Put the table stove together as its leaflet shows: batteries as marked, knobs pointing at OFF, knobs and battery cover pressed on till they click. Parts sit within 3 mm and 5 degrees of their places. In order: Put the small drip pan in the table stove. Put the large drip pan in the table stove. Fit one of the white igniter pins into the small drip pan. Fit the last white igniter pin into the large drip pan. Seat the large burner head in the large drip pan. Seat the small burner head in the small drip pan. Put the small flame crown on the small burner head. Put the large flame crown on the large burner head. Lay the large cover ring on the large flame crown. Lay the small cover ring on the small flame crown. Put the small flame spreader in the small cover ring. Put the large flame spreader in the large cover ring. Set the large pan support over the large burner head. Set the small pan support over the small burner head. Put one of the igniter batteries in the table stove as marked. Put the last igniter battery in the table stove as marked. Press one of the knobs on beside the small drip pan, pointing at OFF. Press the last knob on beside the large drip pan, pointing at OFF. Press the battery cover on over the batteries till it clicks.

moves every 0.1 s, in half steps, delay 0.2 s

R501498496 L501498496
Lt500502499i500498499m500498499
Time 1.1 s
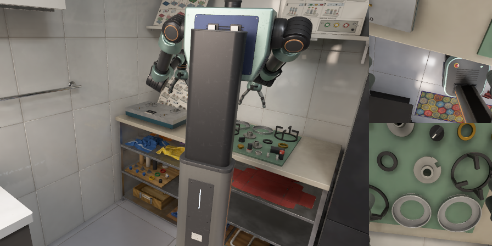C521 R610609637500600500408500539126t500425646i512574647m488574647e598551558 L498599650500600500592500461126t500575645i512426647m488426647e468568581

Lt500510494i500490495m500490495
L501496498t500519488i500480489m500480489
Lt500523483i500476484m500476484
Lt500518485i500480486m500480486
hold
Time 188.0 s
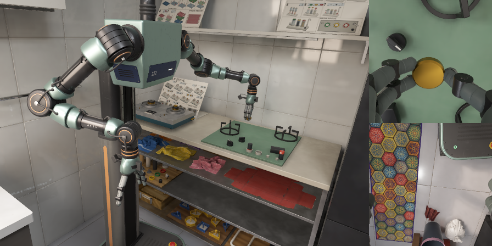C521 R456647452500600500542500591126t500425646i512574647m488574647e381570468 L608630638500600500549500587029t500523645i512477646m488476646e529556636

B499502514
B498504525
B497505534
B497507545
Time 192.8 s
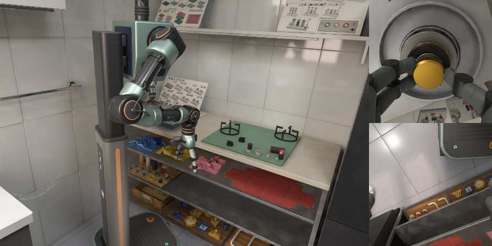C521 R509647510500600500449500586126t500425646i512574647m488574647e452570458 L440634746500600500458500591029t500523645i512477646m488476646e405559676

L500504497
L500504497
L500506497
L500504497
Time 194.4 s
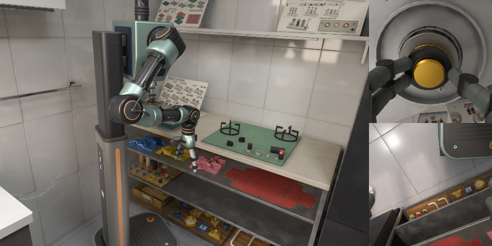C521 R509647510500600500449500586126t500425646i512574647m488574647e452570458 L440636746500600500458500591047t500532646i512468647m488467647e407560676

Lm500497500
hold
L501494498
L501482498
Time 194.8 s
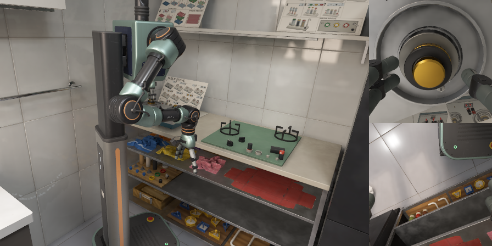C521 R509647510500600500449500586126t500425646i512574647m488574647e452570458 L440636746500600500458500591072t500545646i512456646m488456647e407560676

L502466497
L516456485
L532456474
L539468472
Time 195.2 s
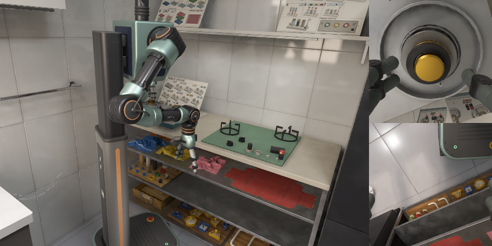C521 R509647510500600500449500586126t500425646i512574647m488574647e452570458 L440633746500600500458500591073t500545645i512456646m488456647e405559676

L534482478
L521492486
hold
L500498497
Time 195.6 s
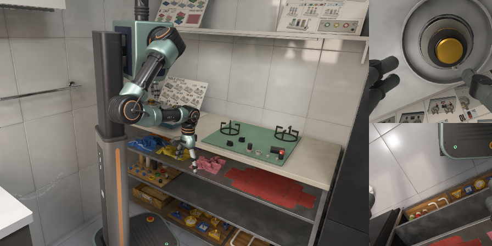C521 R509647510500600500449500586126t500425646i512574647m488574647e452570458 L447627741500600500458500591073t500545645i512456646m488456647e403558676

hold
hold
B503498495
B509494485
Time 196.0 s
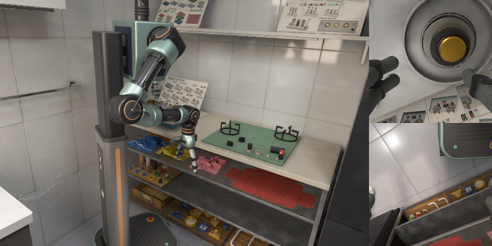C521 R508647510500600500449500586126t500425646i512574647m488574647e452570458 L448627741500600500458500591073t500545645i512456646m488456647e403558676

B516489474
B523484462
B528480453
B534476443
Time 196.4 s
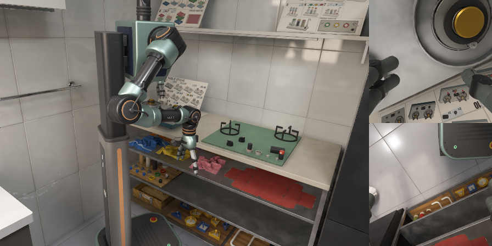C521 R511647507501600500454500589126t500425646i512574647m488574647e452570457 L461627740501600500462500593073t500545645i512456646m488456647e411558677

B538472436
B542469428
B545466422
B547464418
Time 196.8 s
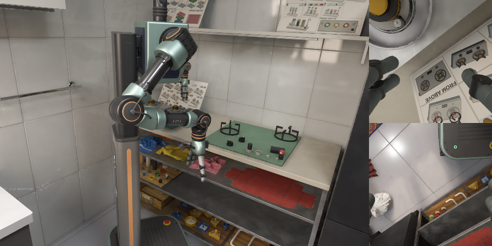C521 R520647493500600500469500595126t500425646i512574647m488574647e454570454 L510627732500600500478500598073t500545645i512456646m488456647e447558678

B549462415
B548463416
L498496496501500498500 B548463416
B547464417
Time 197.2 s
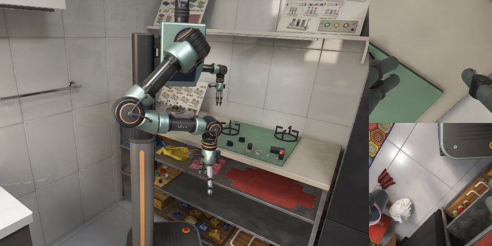C521 R530647473500600500492500600126t500425646i512574647m488574647e455570450 L575627706500600500502500600073t500545645i512456646m488456647e499558670

B545466421
B541469428
B538472434
L494496501 B533475443
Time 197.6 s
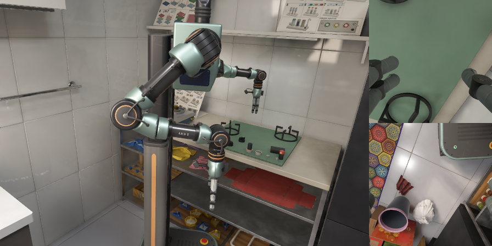C521 R533647450500600500515500599126t500425646i512574647m488574647e455570446 L631627667500600500525500597073t500545645i512456646m488456647e549558649

B529479451
B523484461
B517489471
B510493482
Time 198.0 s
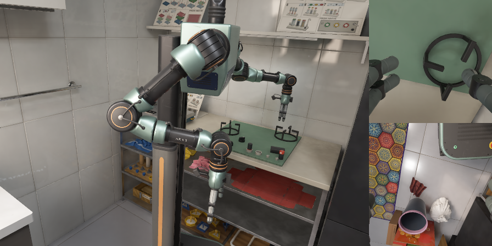C521 R532647435500600500530500595126t500425646i512574647m488574647e455570443 L663627634500600500539500592073t500545645i512456646m488456647e582558627

hold
hold
hold
hold
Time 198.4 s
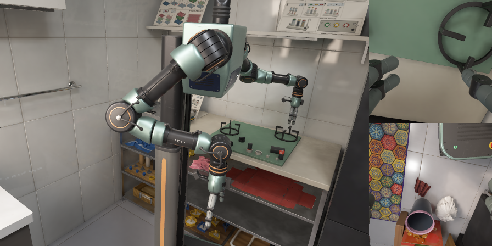C521 R531647431500600500535500594126t500425646i512574647m488574647e454570442 L671627624500600500543500590073t500545645i512456646m488456647e592558618

hold
hold
hold
hold
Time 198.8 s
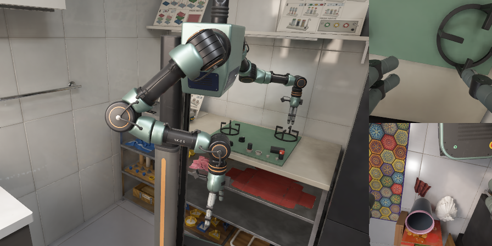C521 R531647431500600500535500594126t500425646i512574647m488574647e454570442 L671627625500600500543500590073t500545645i512456646m488456647e592558618

hold
L498506506501500498500
L498516513505500496500
L498530523510500493500
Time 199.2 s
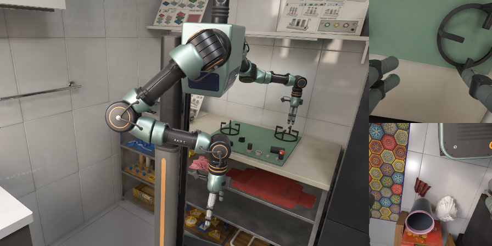C521 R531647431500600500535500594126t500425646i512574647m488574647e454570442 L671627624500600500543500590073t500545645i512456646m488456647e592558618

L498540533513500490500
L497546538513500490500
L498546536513500490500
L498538529512500491500
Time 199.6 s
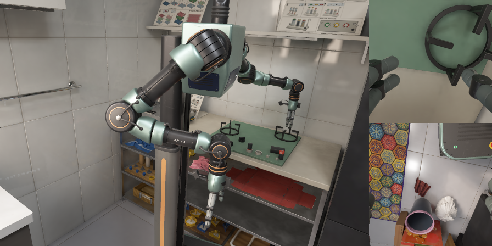C521 R531647431500600500535500594126t500425646i512574647m488574647e454570442 L671634630506600507543491590073t500545645i512456646m488456647e590560618

L498524519508500493500
L498510509
hold
hold
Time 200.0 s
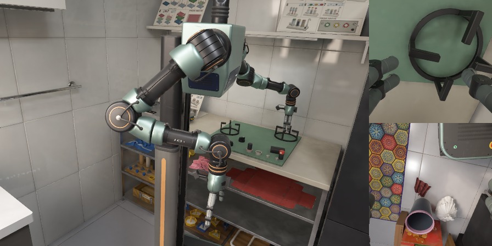C521 R531647431500600500535500594126t500425646i512574647m488574647e454570442 L671641636510599513543484589073t500545645i512456646m488456647e589563617

hold
L493524500502502501500t500492500i500509500m500508500
L490548500t500488500i500512500m500512500
L492550497t500488500i500512500m500512500
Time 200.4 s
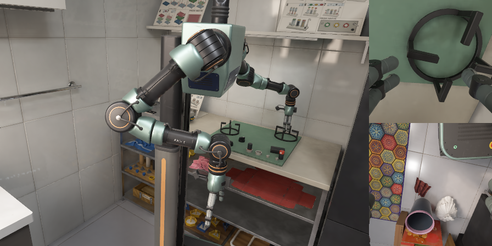C521 R531647431500600500535500594126t500425646i512574647m488574647e454570442 L671642636511598513543483589072t500545645i512456646m488456647e589563617

L498530499501502498500t500488500i500512500m500512500
L498514499t500488500i500512500m500512500
Lt500488500i500499500m500513500
Lt500488500i500498500m500513500
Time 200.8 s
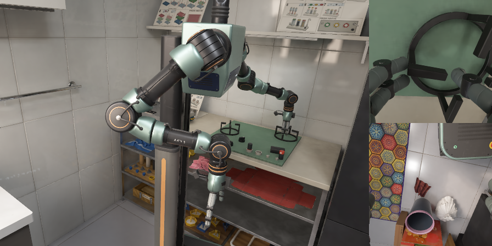C521 R531647431500600500535500594126t500425646i512574647m488574647e454570442 L670651636511598514544483588045t500531646i512468647m488470647e590567612

Lt500494498i500506499m500503499
Lt500486494i500519495m500508496
Lt500477489i500529492m500513493
Lt500474488i500529491m500515493
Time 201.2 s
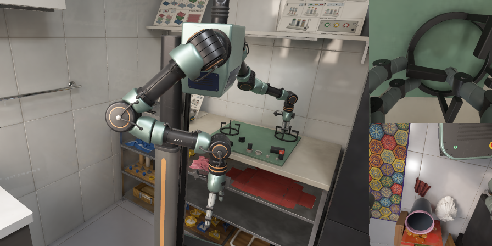C521 R531647431500600500535500594126t500425646i512574647m488574647e454570442 L670651637511598514544483588033t500524646i512467647m488481646e590567612

Lt500473487i500531490m500513495
Lt500474488i500532490m500507498
Lm500503500
hold
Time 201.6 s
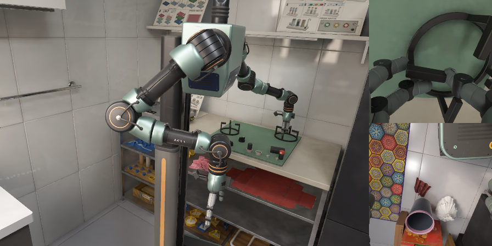C521 R531647431500600500535500594126t500425646i512574647m488574647e454570442 L670651636511599513544483588023t500522644i512468647m488496639e590567612

hold
hold
L498492499
L498488499
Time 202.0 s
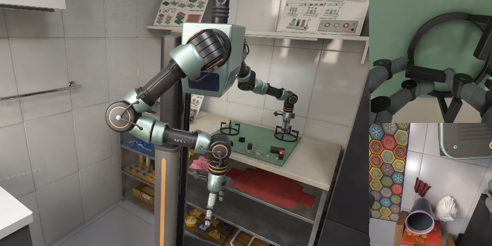C521 R531647431500600500535500594126t500425646i512574647m488574647e454570442 L670651636511599513544483588022t500522644i512468647m488498640e590567612

L498482499
L500474497
L498456496t500476489i500535489
L498432493
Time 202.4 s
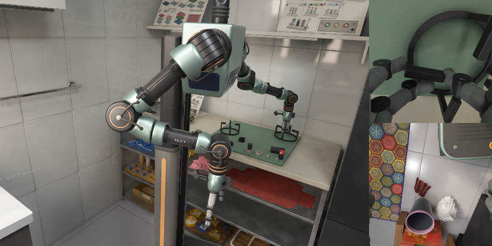C521 R531647431500600500535500594126t500425646i512574647m488574647e454570442 L670650636511599513544484588022t500521644i512467647m488498640e590567613

L498414486
L495408476501502498500
L495406466501504498500
L495406456501506498500
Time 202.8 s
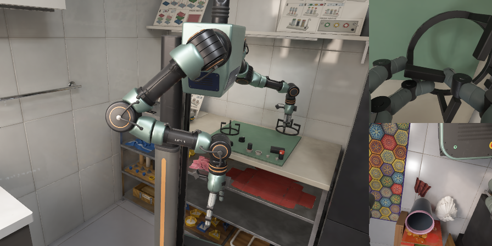C521 R531647431500600500535500594126t500425646i512574647m488574647e454570442 L670637634511598514544483588021t500521644i512467647m488498640e587561619

L494418451500504500500
L494434451500504500500
L493452455500504500500
L494466461500504500500
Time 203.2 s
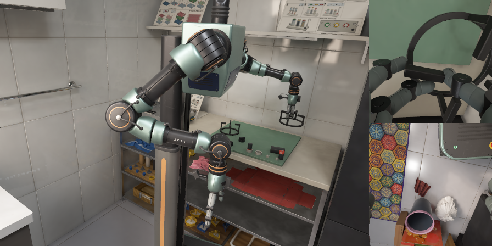C521 R531647431500600500535500594126t500425646i512574647m488574647e454570442 L669620626512598513547483587021t500520644i512467647m488498640e585546628

L496478469500504500500
L497488478
L498494486
L497496490
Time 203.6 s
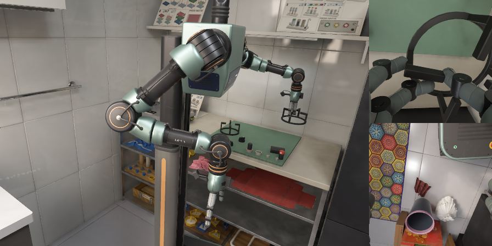C521 R531647431500600500535500594126t500425646i512574647m488574647e454570442 L668615619512599513549483585021t500520644i512467647m488498640e586541630

hold
hold
hold
B499500502
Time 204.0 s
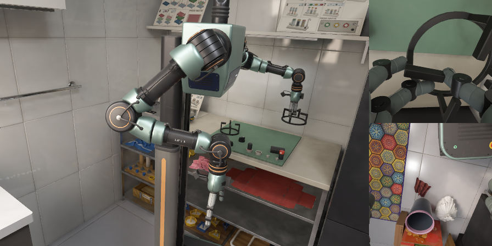C521 R531647431500600500535500594126t500425646i512574647m488574647e454570442 L668615617511599513550483585021t500520644i512467647m488498640e586542629

Lt500477490i500535488 B498502508
B496503518
B493505528
B490507537
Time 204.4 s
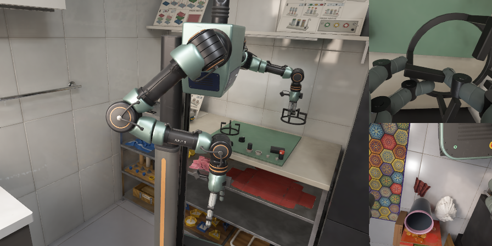C521 R532647432500600500533500594126t500425646i512574647m488574647e455570441 L666615619511599513548483586021t500520644i512467647m488498640e585542630

B488509546
B486510556
B484510562
L497492498504500498500 B482511568
